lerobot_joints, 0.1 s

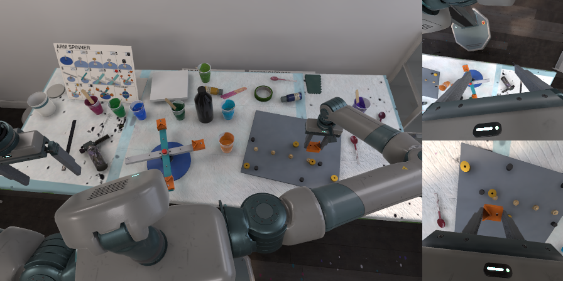R joints 78 88 -99 104 84 -70 38, 428 -609 86, 0 0 -100, 36 93 0, 53. L joints 140 60 -91 137 -42 100 -99, 303 274 485, 0 0 -100, 0 100 0, 128. Torso joints 724. Base. Camera -55 -139 1098, 51 -3 -86, -18 -98 -7
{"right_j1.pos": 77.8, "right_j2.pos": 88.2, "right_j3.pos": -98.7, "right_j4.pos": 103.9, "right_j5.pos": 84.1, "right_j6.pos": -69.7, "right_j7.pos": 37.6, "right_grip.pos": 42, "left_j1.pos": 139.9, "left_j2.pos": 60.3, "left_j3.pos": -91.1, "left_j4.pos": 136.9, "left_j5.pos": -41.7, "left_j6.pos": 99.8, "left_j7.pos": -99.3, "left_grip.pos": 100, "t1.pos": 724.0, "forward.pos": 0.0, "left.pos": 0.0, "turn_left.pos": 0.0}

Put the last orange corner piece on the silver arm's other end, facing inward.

{"right_j1.pos": 82.1, "right_j2.pos": 89.2, "right_j3.pos": -92.9, "right_j4.pos": 113.6, "right_j5.pos": 85.4, "right_j6.pos": -80.1, "right_j7.pos": 44.0, "right_grip.pos": 34, "left_j1.pos": 139.9, "left_j2.pos": 60.3, "left_j3.pos": -91.1, "left_j4.pos": 136.8, "left_j5.pos": -41.8, "left_j6.pos": 99.8, "left_j7.pos": -99.3, "left_grip.pos": 100, "t1.pos": 724.0, "forward.pos": 0.0, "left.pos": 0.0, "turn_left.pos": 0.0}
